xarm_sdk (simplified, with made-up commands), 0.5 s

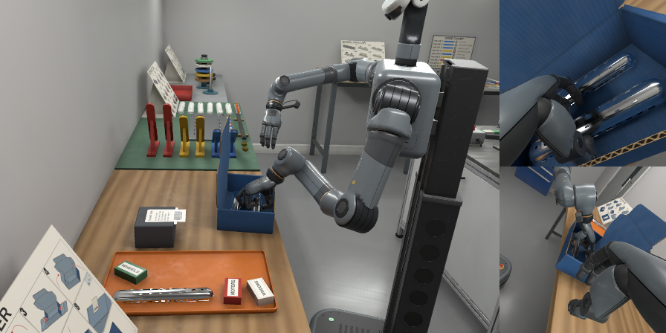R 471 -214 153, 0 14 -99, -3 99 14, 35, tips 17 21 124, 26 72 125, 6 72 124, -15 72 121. L 461 83 10, 1 -1 -100, -95 -32 0, 31, tips 17 -14 108, 27 -79 109, 6 -44 73, -13 -41 63. Base. Camera 173 1364 693, 22 -90 -37, -97 -26 5
right.set_servo_cartesian([471.3, -214.2, 153.1, 171.7, 0.3, -178.2])
right.set_gripper_position(306)
right.move_thumb(17.3, 21.0, 123.7)
right.move_index(25.8, 71.8, 124.9)
right.move_middle(5.6, 72.1, 124.4)
right.move_ring(-14.8, 71.8, 120.7)
left.set_servo_cartesian([460.7, 83.4, 10.0, -179.9, -0.8, -71.6])
left.set_gripper_position(275)
left.move_thumb(17.4, -13.7, 108.4)
left.move_index(26.9, -79.1, 108.5)
left.move_middle(5.6, -43.6, 72.5)
left.move_ring(-13.2, -41.0, 63.4)
base.move(0.0, 0.0, 0.0)

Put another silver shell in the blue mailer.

right.set_servo_cartesian([471.3, -214.2, 153.2, 171.8, 0.4, -178.3])
right.move_thumb(17.3, 21.1, 123.7)
right.move_index(26.1, 72.5, 124.9)
right.move_ring(-14.8, 72.3, 120.8)
left.set_servo_cartesian([484.9, 88.5, 18.5, -162.3, -0.6, -71.4])
left.set_gripper_position(256)
left.move_thumb(17.5, -14.6, 107.7)
left.move_index(27.0, -76.6, 109.3)
left.move_middle(5.6, -43.4, 74.9)
left.move_ring(-13.2, -40.0, 66.4)
base.move(-0.1, 0.0, 0.0)
